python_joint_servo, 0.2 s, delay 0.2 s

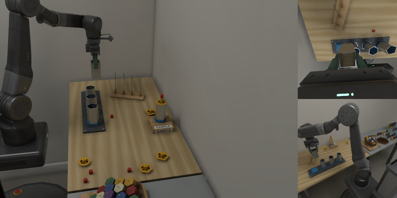R joints -46 25 80 0 75 44, 436 297 1032, 0 0 -100, 4 -100 0, 47. Torso joints 410. Base. Camera 391 -1177 1672, 20 84 -50, 98 -21 4
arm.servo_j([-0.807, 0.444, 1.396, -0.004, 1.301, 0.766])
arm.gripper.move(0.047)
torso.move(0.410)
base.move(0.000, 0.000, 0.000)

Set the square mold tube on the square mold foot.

arm.servo_j([-0.918, 0.521, 1.467, -0.002, 1.148, 0.905])
arm.gripper.move(0.038)
